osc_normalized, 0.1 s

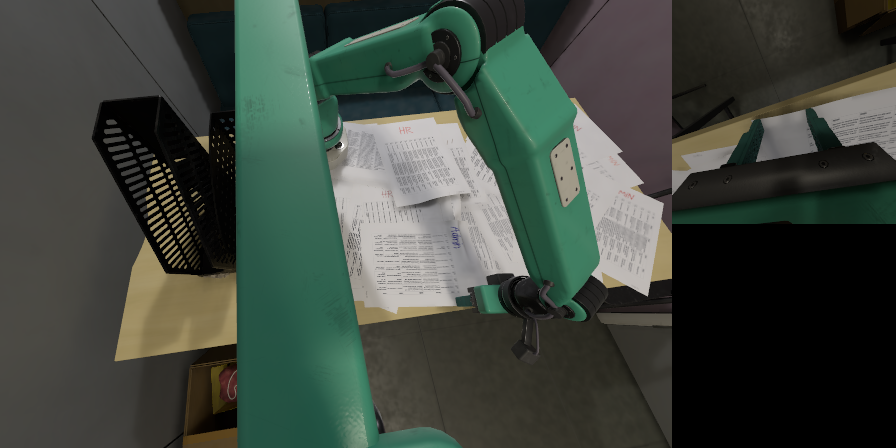R 302 -486 26, 0 0 -100, -99 12 0, 60. Camera -12 -465 560, 5 36 -93, 99 -13 0

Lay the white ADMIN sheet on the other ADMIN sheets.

[0.001, 0.000, -0.018, 0.000, 0.000, 0.000, -0.09]
